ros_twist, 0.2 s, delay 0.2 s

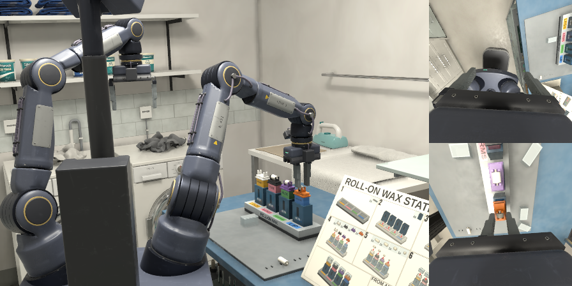R 340 -567 182, 0 -1 -100, 34 -94 0, 24. L 374 -55 457, 0 0 -100, 0 -100 0, 110. Base. Camera -1096 -148 622, 98 -10 -20, -11 -99 -4

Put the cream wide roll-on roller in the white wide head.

right_twist: {linear: {x: -0.001, y: 0.000, z: 0.044}, angular: {x: 0.00, y: 0.00, z: 0.00}}
right_gripper: {position: 0.030}
left_twist: {linear: {x: 0.000, y: 0.000, z: 0.000}, angular: {x: 0.00, y: 0.00, z: 0.00}}
left_gripper: {position: 0.110}
cmd_vel: {linear: {x: 0.000, y: 0.000}, angular: {z: 0.00}}
